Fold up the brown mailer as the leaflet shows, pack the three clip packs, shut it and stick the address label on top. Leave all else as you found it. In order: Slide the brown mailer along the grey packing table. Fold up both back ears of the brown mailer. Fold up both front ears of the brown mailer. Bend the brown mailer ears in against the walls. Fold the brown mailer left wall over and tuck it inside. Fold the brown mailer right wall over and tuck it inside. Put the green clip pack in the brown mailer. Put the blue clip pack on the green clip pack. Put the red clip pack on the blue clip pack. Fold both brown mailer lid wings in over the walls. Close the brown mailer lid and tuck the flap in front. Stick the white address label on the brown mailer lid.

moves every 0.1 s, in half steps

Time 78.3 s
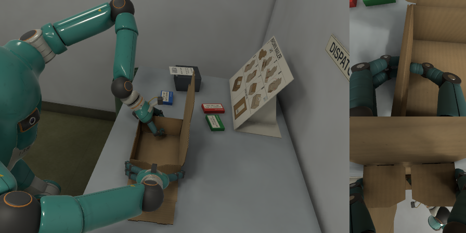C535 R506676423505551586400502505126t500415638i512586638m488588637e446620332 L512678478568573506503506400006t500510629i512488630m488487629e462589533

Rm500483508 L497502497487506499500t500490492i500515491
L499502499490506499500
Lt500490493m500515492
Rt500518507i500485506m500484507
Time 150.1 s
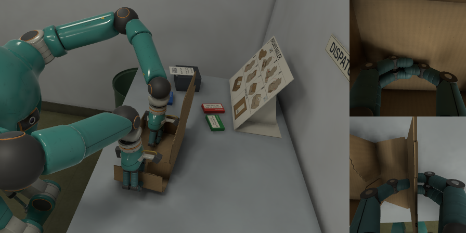C535 R495672407519598502478506403000t500497629i512512630m488512629e448594343 L504684464502600499478499402000t500504625i512500626m488500626e468596524

R506468520484500496500
R507470522487500496500e513474539
R508474527487500496500e513472545
R510476528486500498500
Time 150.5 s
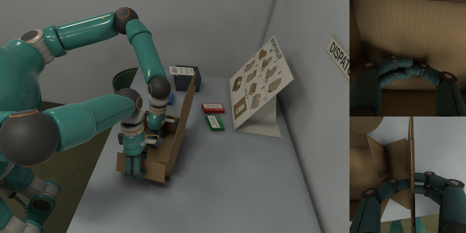C535 R497665411522597492478497402000t500497629i512512630m488512629e451588352 L504684464502600499478499402000t500504625i512500626m488500626e468596524

R510480531482500499500
R510482534479500499500
R510486536476500500500
R511492538472498501500
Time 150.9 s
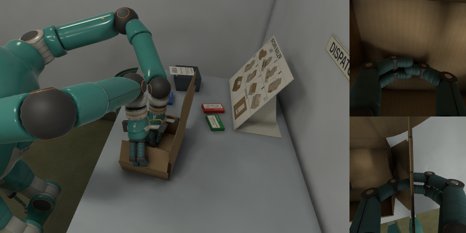C535 R498661418522595477478482404000t500497629i512512630m488512629e456585366 L504684464502600499478499402000t500504625i512500626m488500626e468596524

R511494538469498501500
R508498529475498501500
R506500520483500501500
R505502510492500500500
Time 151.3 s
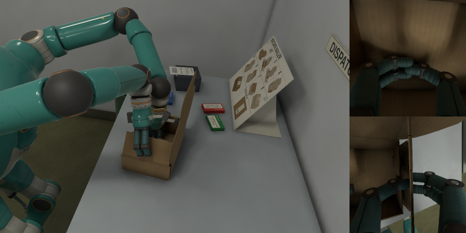C535 R500660424521589460480464409000t500498629i512512631m488512629e459585382 L504684464502600499478499402000t500504625i512500626m488500626e468596524

hold
R501502501499500499500
hold
R503502500501500499500t500511491i500493496m500491496
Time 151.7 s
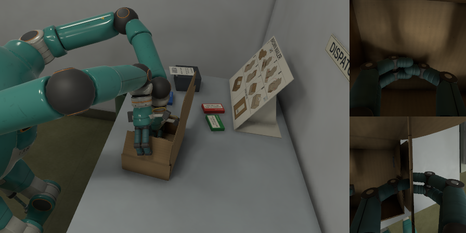C535 R500660424521589459480462410000t500498629i512512631m488512629e460585383 L504684464502600499478499402000t500504625i512500626m488500626e468596524

R501502499510500498500t500504497i500497499m500497499
R500500497520500496500t500499500i500501500m500501500
R500496494535500494500t500498500i500502500m500502500
R498492487549500494500t500497499i500503499m500503500
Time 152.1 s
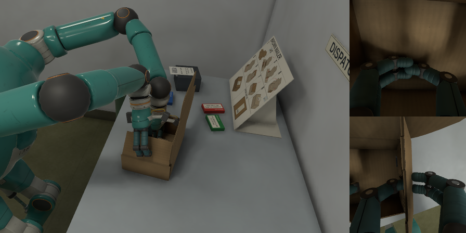C535 R499660424523593472479477405001t500496630i512514631m488514630e458585374 L504684464502600499478499402000t500504625i512500626m488500626e468596524

R496486469559500495500t500496499i500504500m500504500e457508364
R492482449561500496500t500481499i500511500m500512500
R486480430562500498500t500475501i500519503m500523505
R483482413562498500500t500478500m500519506
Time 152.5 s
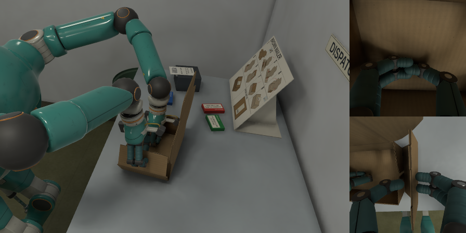C535 R497656415526596515479520404027t500480630i512524632m488525631e445589342 L504684464502600499478499402000t500504625i512500626m488500626e468596524

R481488400559496501500t500488500i500510502m500510503
R481500397555494499500i500502498m500499498
R482518404548496498500i500498497m500494495
R487538417540496498500
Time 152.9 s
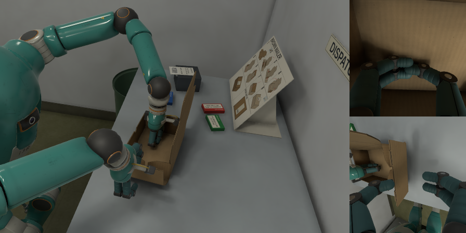C535 R492656395525581552482557420047t500468629i512532632m488533632e420601318 L504684464502600499478499402000t500504625i512500626m488500626e468596524

R494560448527496500500
R501574484513496501500m500499500
R506570517506498500500e524512506
R511556538503502497500
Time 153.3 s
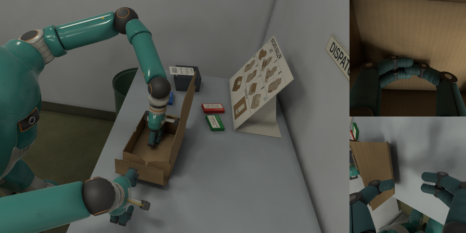C535 R492669390524573564484568428045t500468629i512531630m488530631e417606315 L504684464502600499478499402000t500504625i512500626m488500626e468596524

R513534550508506494500
R513514556514508491500
R515496560521510486500
R518484563525510485500
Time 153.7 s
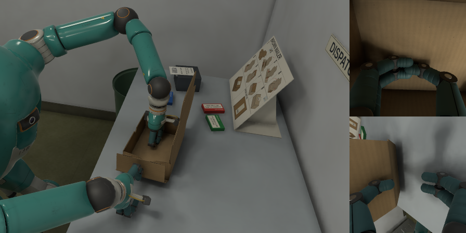C535 R494672402532565569486575436045t500468629i512531630m488530631e422608317 L504684464502600499478499402000t500504625i512500626m488500626e468596523

R518482563525512485500
R519480562521514486500
R518482560512512490500
R518484560505508494500
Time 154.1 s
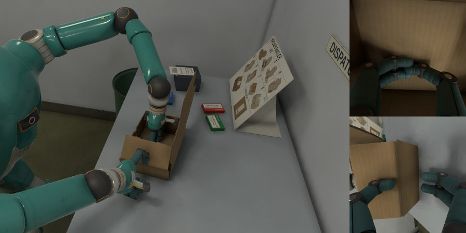C535 R498668416544550574488585449045t500469629i512531630m488530631e429607321 L504684464502600499478499402000t500504625i512500626m488500626e468596524

R513492556496504499500e561406576
R513500545483502503500
R512506531473502505500
R511506518477502504500
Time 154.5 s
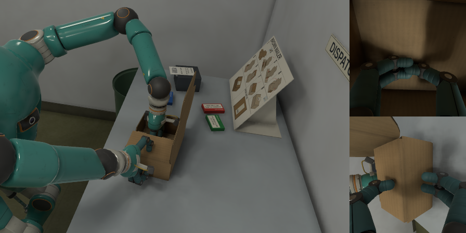C535 R500667426545557569487580442045t500469629i512531630m488530631e440586339 L504684464502600499478499402000t500504625i512500626m488500626e468596523

R507508510483500503500
R504510504487500505500
R503508503487500505500
R504508504489500503500t500500501
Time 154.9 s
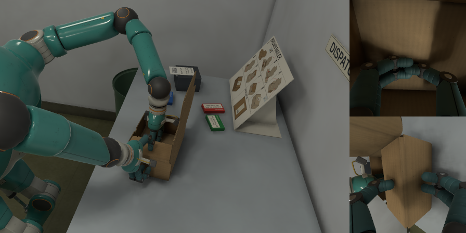C535 R501667427544564563486574435045t500468629i512531630m488530631e442578348 L504684464502600499478499402000t500504625i512500626m488500626e468596524

R504508504487500502500e507478534
R504508504487500502500e507482531
R503508506489500503500t500500501e507486528
R503510506487500505500e505488527
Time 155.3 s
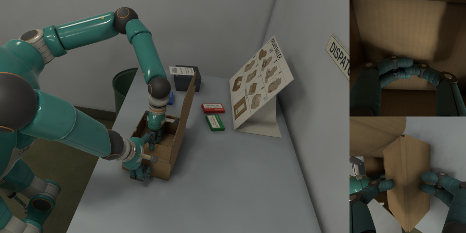C535 R501668427543570557484568428046t500468629i512531630m488530631e443574354 L504684464502600499478499402000t500504625i512500626m488500626e468596523

R503510506487500505500e505488527
R502508507489500503500t500501501e504488525
R500506506490500502500e504490523
R502506504492500503500e504492520
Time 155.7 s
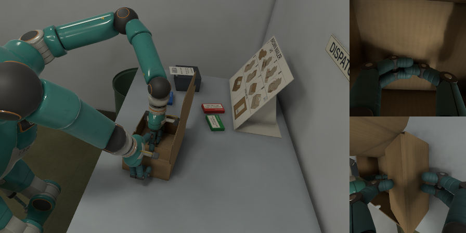C535 R501669428542575551483561423046t500467630i512531630m488530631e444571359 L504684464502600499478499402000t500504625i512500626m488500626e468596524

R503506503492500503500t500501500i500499500m500499500e504492520
R503506503493500502500t500503499i500497499m500497499e503496514
Re503500506
hold
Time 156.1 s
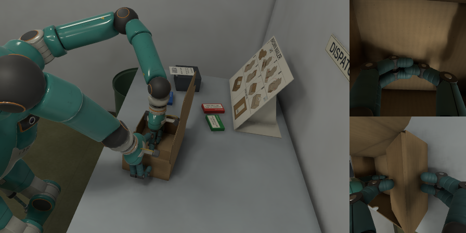C535 R501670428541578547482557420044t500468630i512529630m488530630e444570362 L504684464502600499478499402000t500504625i512500626m488500626e468596524

hold
Rt500503499i500498501m500496500
hold
R503504503496500502500t500504499i500498500m500495500e503500508
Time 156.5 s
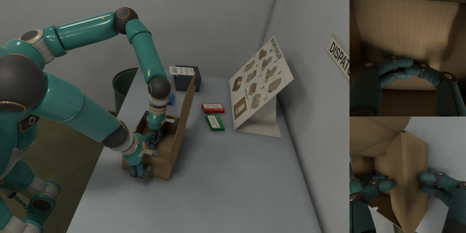C535 R501670428541578547482557420043t500468630i512527630m488530630e444570362 L504684464502600499478499402000t500504625i512500626m488500626e468596524

R503508503489500503500e505496521
R502510504485500505500e505492530
R503512506483500503500e507494531
R503510506483500503500e508498527
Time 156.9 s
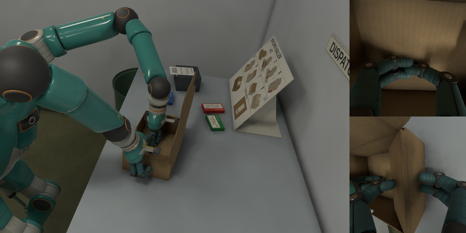C535 R501672428539583539481548415039t500471629i512526630m488528630e445568368 L504684464502600499478499402000t500504625i512500626m488500626e468596524

R503516506476500505500e514506524
R504524504469502507500e522516526
R503526503465502506500t500502500i500498500m500496500e525518534
R503526500465502503500e524518536
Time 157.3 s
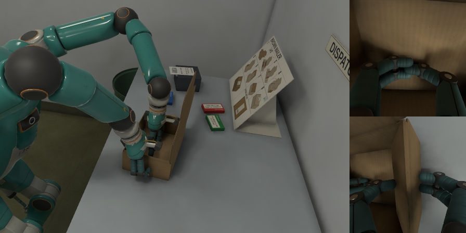C535 R501675429536590523479532408038t500471629i512526630m488527630e448570373 L504684464502600499478499402000t500504625i512500626m488500626e468596524

R501524499469502501500t500503499m500496499e521516539
R503522497472502498500t500504499i500497500m500496499e520516537
R503518497473500497500t500505499i500497499m500496499e518516530
R501514496476500497500t500505499i500496499m500496499e516518523
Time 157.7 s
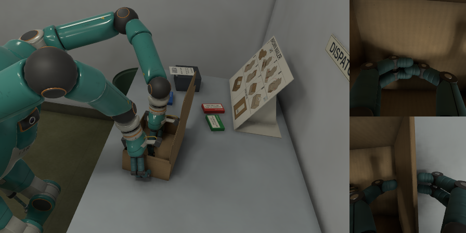C535 R501679428537593499478508403032t500474628i512523630m488523629e453574381 L504684464502600499478499402000t500504625i512500626m488500626e468596524

R500512494480500495500t500505499i500496499m500496499e512516519
R501512493483500495500t500505499m500496499e509512519
R501510493488500495500t500505499i500496499m500496499e506508511
R501506493494502492500t500507499i500496499m500496499e504506501
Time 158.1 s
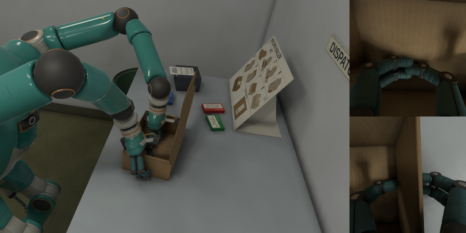C535 R501681427541590488479497402027t500476628i512520629m488520629e455576385 L504684464502600499478499402000t500504625i512500626m488500626e468596524

R500504492497500492500t500508499i500495499m500496500
R500504492498500490500t500509498i500495499m500495500e504506490
R503502491500500492500t500509497i500494499m500495499
R503502491503502494500t500510496i500494498m500494499e505510480
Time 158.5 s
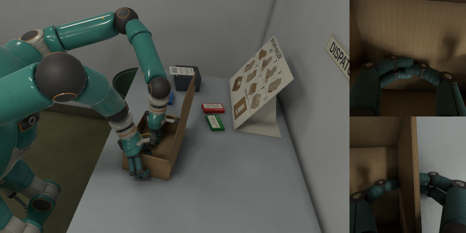C535 R501681426547587487479497402021t500478629i512517629m488517629e455578384 L504684464502600499478499402000t500504625i512500626m488500626e468596524

R503502491501502496500t500511495i500494498e505512477
R503502491501500496500t500512494i500493497m500494498e505512480
R501502490500500494500t500513494m500494498e505512483
R501502487500500494500t500513493i500492497m500493498e504510481
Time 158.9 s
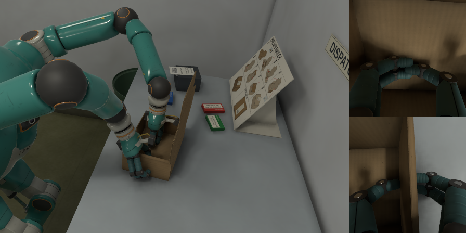C535 R501681426550586487478498402018t500480630i512515629m488515629e457580380 L504684464502600499478499402000t500504625i512501626m488501626e468596523

Rt500513493i500492497m500492498e502508486 Li500507498
R501504490500500497500t500514492i500491496m500492497
R503504491t500515491i500491496m500491497
Rt500515491i500490496m500491497
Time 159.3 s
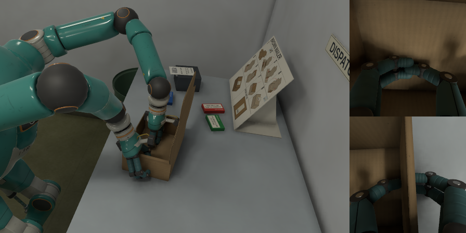C535 R501681425550586486478497403014t500482630i512513629m488513629e457581379 L504684464502600499478499402000t500504625i512501626m488501626e468596523

Rt500515490i500490495m500490496
Rt500515490i500489495m500490496
hold
Rt500516489i500488494m500489495
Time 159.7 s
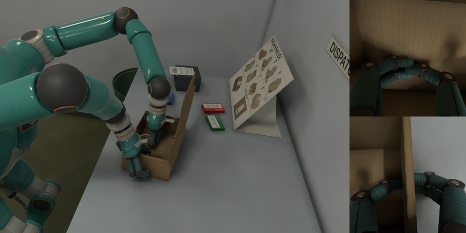C535 R501681425550585486477497403010t500484630i512512629m488512629e457581379 L504684464502600499478499402000t500504625i512501626m488501626e468596523

hold
Rt500517488i500487493m500488495
hold
hold
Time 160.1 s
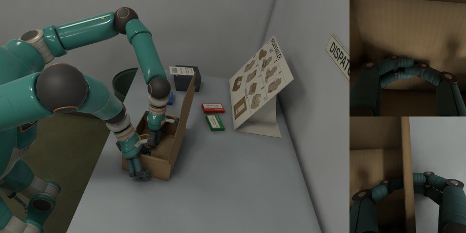C535 R501681425550586486477497403008t500486630i512511629m488511629e457581379 L504684464502600499478499402000t500504625i512501626m488501626e468596523

hold
hold
R503504497501498493500e503506491
R503504497501498490500
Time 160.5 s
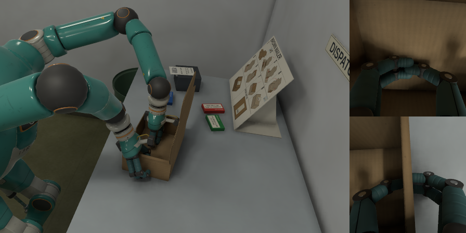C535 R501681425551585486477497403007t500487630i512511629m488511629e457581379 L504684464502600499478499402000t500504625i512501626m488501626e468596523

R504504496500498489500e505514488
R503504497500496489500i500487493m500488495
Rt500515489i500486492m500487495e505514491
hold
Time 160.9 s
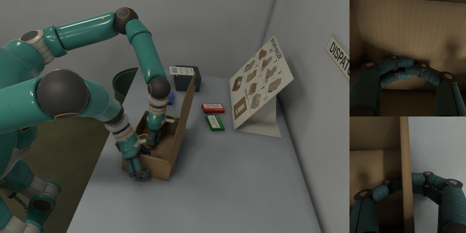C535 R501680425552584486477497403004t500489629i512510630m488510630e458583377 L504684464502600499478499402000t500504625i512501626m488501626e468596523

R504506498501498490500
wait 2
R504512498
R504518498i500486491m500487494
R504524498 Lt500491495
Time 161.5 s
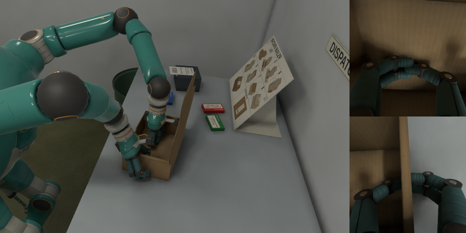C535 R501680425553584486477498403004t500489629i512510630m488510630e458584377 L504684464502600499478499402000t500504625i512501626m488501626e468596523

R504528498i500487492m500486492
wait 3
R503528497t500513491i500488494m500487494
R503530497t500511492i500489494m500489494
Rt500510493i500490495m500489495
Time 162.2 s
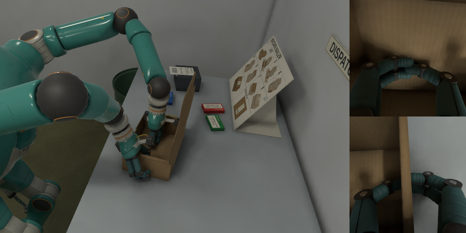C535 R501680425552584486477499403004t500489629i512510630m488510630e458584376 L504684464502600499478499402000t500504625i512501626m488501626e468596523

R503532497i500491495m500490495
Rt500509494i500491496m500490496
Rm500491496
R504532496i500492496
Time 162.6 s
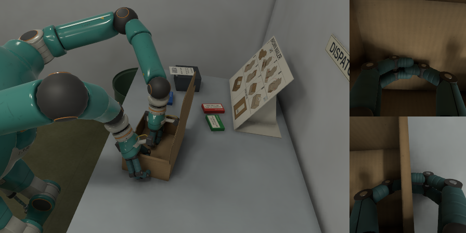C535 R501681425552584487477499403004t500489629i512510630m488510630e458584376 L504684464502600499478499402000t500504625i512501626m488501626e468596523

Rt500508494
hold
hold
Rt500507496i500493497m500492497
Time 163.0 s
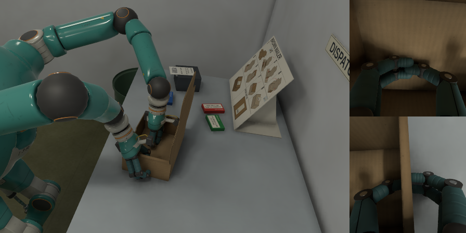C535 R501681425552584487477499403004t500489629i512510630m488510630e458584376 L504684464502600499478499402000t500504625i512501626m488501626e468596523

R503534497t500506496m500493497
Ri500494498m500493498
Rt500505497
Ri500494498m500494498
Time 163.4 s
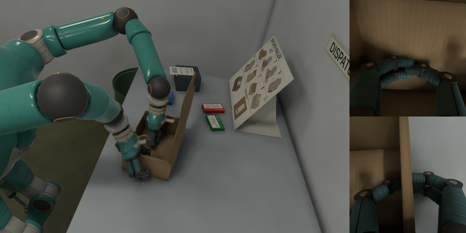C535 R501681425552584487477499403005t500489629i512511630m488511630e458584376 L504684464502600499478499402000t500504625i512501626m488501626e468596523

hold
hold
Rt500503498i500496499m500495499
R504532496t500501499i500498499m500498499
Rt500499500i500501500m500501500
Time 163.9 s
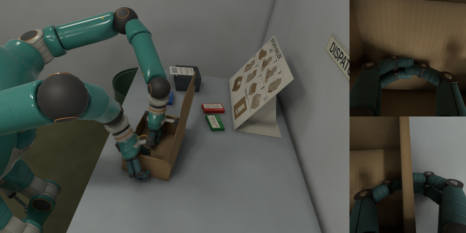C535 R501681425552584487477499403006t500489629i512512630m488511630e458584376 L504684464502600499478499402000t500504625i512501626m488501626e468596523

Rt500498500i500502500m500502500
Rt500496500i500503500m500503500
Rt500495500i500503500m500503500
Rt500493500i500506500m500506500
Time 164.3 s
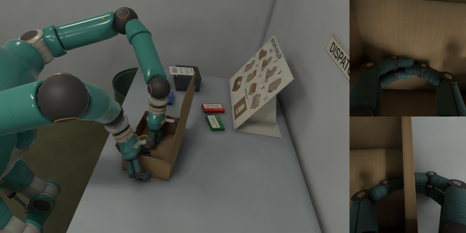C535 R501681425553584488478499402014t500484629i512515630m488515630e458585376 L504684464502600499478499402000t500504625i512501626m488501626e468596523

Ri500506500m500506500
Ri500503500m500503500
hold
hold
R503530491
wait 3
R503532491
hold
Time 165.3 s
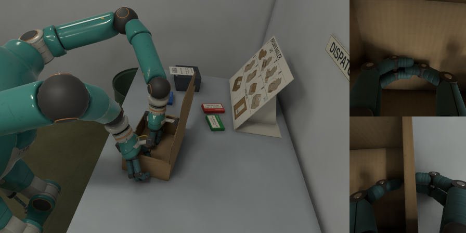C535 R501681425552584488478500402022t500480629i512519630m488519630e458585376 L504684464502600499478499402000t500504625i512501626m488501626e468596523

hold
R503524491
R503516491
R503506491
R504496493
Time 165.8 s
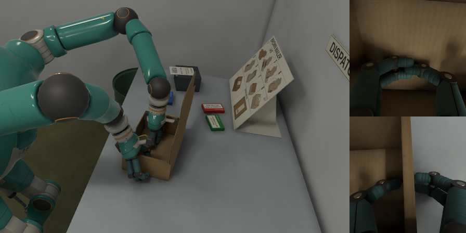C535 R501681425553584487478499403022t500480629i512519630m488519630e458584376 L504684464502600499478499402000t500504625i512501626m488501626e468596523

R503496494
hold
hold
hold
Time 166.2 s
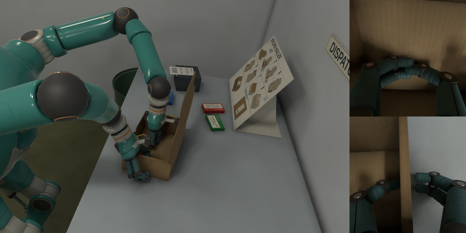C535 R501680424556582486478499402022t500480629i512519630m488519630e458584376 L504684464502600499478499402000t500504625i512501626m488501626e468596523

R503492500t500496500i500503500m500504500
R503478500t500495500i500505500m500505500 L497520503
R501454501506500500500 L497508503
R501434501513500498500e475482447 L499490501
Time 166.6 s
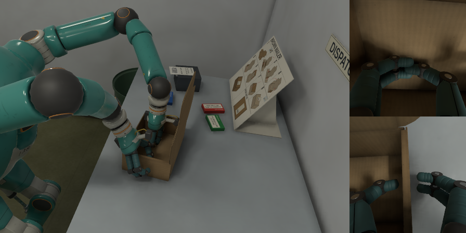C535 R501673424556582489478501402031t500476629i512523630m488523630e456581374 L504683464501600499478499402000t500504626i512501627m488501627e468596524

R498424496527498498500e465490411 L497454500
R494428492544498497500e452498384 L499418499500502500500t500491495i500506496m500506497
R490442488565496495500e438520361 L499406504t500493496i500505497m500505498
R490462485580496493500 L499412518500500500500i500504498m500504498
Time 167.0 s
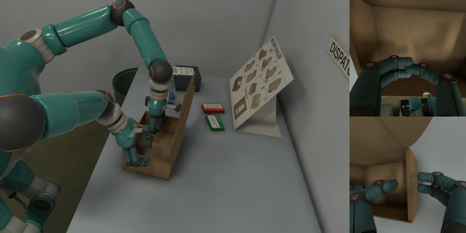C535 R500659423559578521481539410032t500475629i512524630m488524630e446581350 L504667465501600499477499403000t500504627i512500628m488500628e465589526

R488474483586492492500 L503428541498500496500t500494497i500503498m500503498
R487480482585488494500 L504448566498500493500
R485482481579484497500 L505458583498500490500e456480571
R485486481569480499500 L505466586498500490500t500496498i500502499m500502499
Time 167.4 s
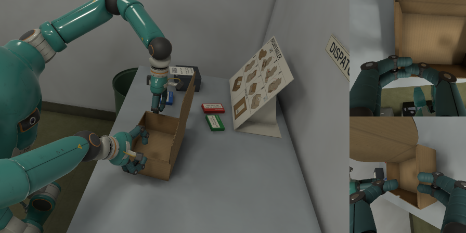C535 R497654421556550566489584446032t500475629i512524630m488524630e429598324 L504655480507600497477499403000t500504627i512499629m488499629e457584538

R485494486544482503500 L503476568498500493500t500499499i500500499m500500499
R488498492516488506500 L502486542498500496500t500502500i500498501m500498501
R493496499500490508500 L504492531500500497500t500503501i500497501m500497501
R494498497495490509500 L501492528500500497500i500498501m500498501
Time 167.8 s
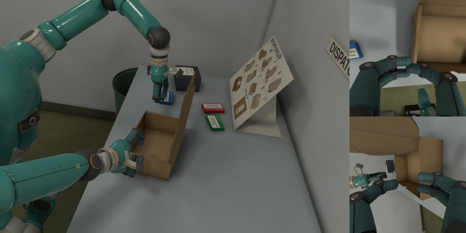C535 R494652419547544577490589456032t500475629i512524630m488524630e424595322 L505652489511599496477499403000t500506628i512497629m488497629e451584547

R495496493495492506500e503436530 L501490528500500497500
R495498490493494507500e496464516 L501490528500500497500
R494502492492494509500e498476511 L502492521500500497500
R494502495490494507500e501478514 L502496513t500499500i500501500
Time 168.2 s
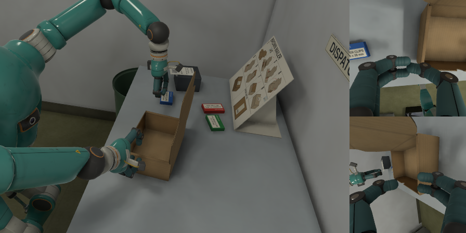C535 R493652417540550577487586450032t500475629i512524630m488524630e424585327 L505650495513599496477499403000t500507628i512496630m488496630e448584552

R496500499489494506500e502480513 L502498507m500501500
R494500500489494506500e502490507 L500500506
R494500500489496506500e500502500 L500500506
R498502496486498506500e500504497 L500498506
